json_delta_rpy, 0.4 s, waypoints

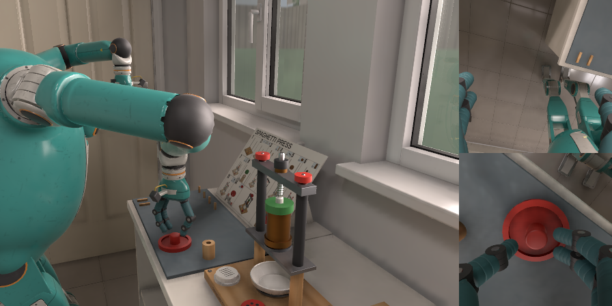R 306 -247 58, 0 2 -100, -44 90 2, 38, tips 0 -28 145, 12 27 146, -12 27 147. L 358 234 287, 0 0 -100, 0 -100 0, 126, tips 0 75 145, 12 -74 147, -12 -74 147. Base. Camera -101 -1084 521, 55 79 -27, 82 -57 1

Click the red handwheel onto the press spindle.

{"right": {"position": {"x": -0.3, "y": 0.5, "z": -18.6}, "rotation": {"roll": 0.0, "pitch": -0.1, "yaw": 0.0}, "thumb": {"thumb_x": 0.0, "thumb_y": 0.4, "thumb_z": -0.2}, "index": {"index_x": 0.0, "index_y": 0.1, "index_z": -0.1}, "middle": {"middle_x": 0.0, "middle_y": 0.9, "middle_z": 0.5}}, "left": {"position": {"x": -0.1, "y": 0.0, "z": 0.1}}}
